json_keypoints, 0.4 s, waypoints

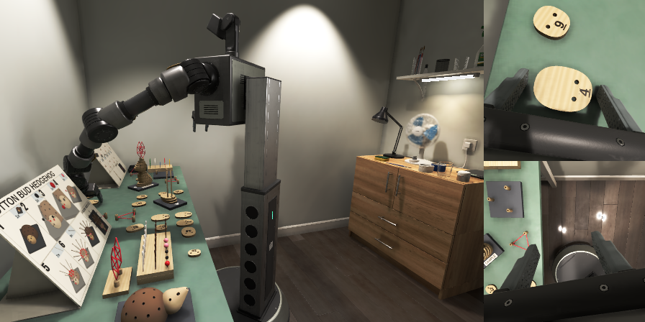R 442 -281 322, 22 -13 -97, -52 -86 0, 72. L 633 366 16, 43 -48 -77, -75 -66 0, 94. Base. Camera -544 1042 480, 45 -87 -22, -89 -46 2
{"right": {"points": [416.3, -265.2, 438.0, 466.0, -242.0, 321.8, 418.4, -320.7, 322.1]}, "left": {"points": [581.5, 423.9, 107.6, 590.2, 328.5, 15.6, 675.3, 404.2, 15.7]}, "base": [0.0, 0.0, 0.000]}

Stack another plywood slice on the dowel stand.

{"right": {"points": [416.8, -265.2, 437.7, 466.5, -242.0, 321.5, 418.9, -320.7, 321.8]}, "left": {"points": [581.4, 422.9, 107.6, 600.8, 337.2, 15.5, 664.2, 393.6, 15.5]}, "base": [0.1, 0.0, 0.000]}
